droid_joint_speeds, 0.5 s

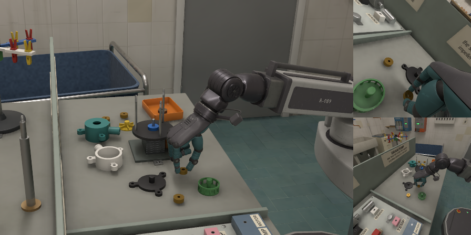R joints -23 104 30 -2 -67 3, 603 249 34, 0 0 -100, 94 35 0, 1, tips 15 33 121, 16 64 122, 7 33 77, -8 29 70, -17 31 61. Torso joints 474. Base. Camera 734 1309 667, -9 -90 -42, -100 8 4

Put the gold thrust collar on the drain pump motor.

[0.10, 0.36, 0.068, 0.02, -0.35, -0.03, 1.00, 0.000, 0.000, 0.000, 0.000, 0.000, 0.000, -0.001, 0.001, -0.003, 0.000, 0.001, -0.007, 0.000, 0.000, 0.000, 0.000, 0.000, 0.000, 0.000]
